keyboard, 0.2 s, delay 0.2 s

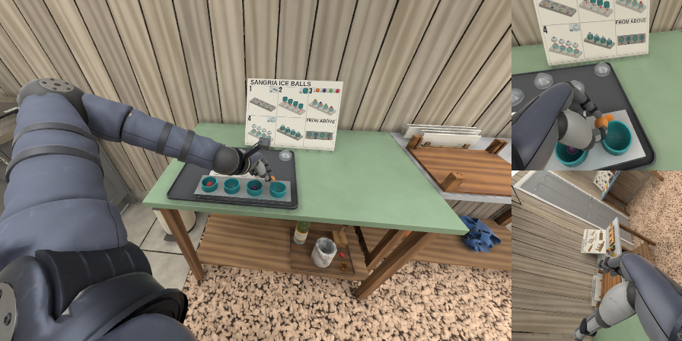R 502 20 23, 13 -7 99, 95 29 -10, 96, tips 15 -12 123, 21 106 124, 4 106 125, -13 107 122, -28 104 102. L 48 436 474, 57 82 -1, -1 0 -100, 5, tips 16 -33 124, 16 -62 125, 7 -44 63, -10 -40 57, -21 -40 52. Base. Head 34 41. Camera 515, 0 65 76, 100 0 0

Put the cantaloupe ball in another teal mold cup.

L> d4 s3 x5
